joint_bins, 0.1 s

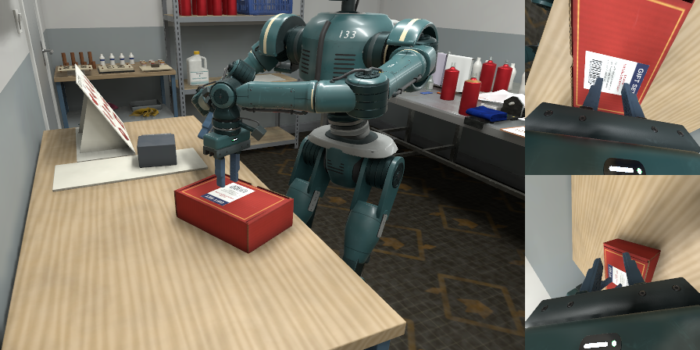R joints 39 38 -48 134 21 -99 -44, 449 -143 172, 69 4 -72, -69 -25 -68, 36. L joints 82 9 -89 75 -98 87 -23, 499 -10 111, 1 -2 -100, 100 2 1, 34. Torso joints 424. Base. Camera 1114 659 517, -68 -61 -40, -67 74 1

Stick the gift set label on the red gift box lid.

134 141 131 123 145 139 101 84 126 129 127 132 126 127 131 79 128 128 128 128
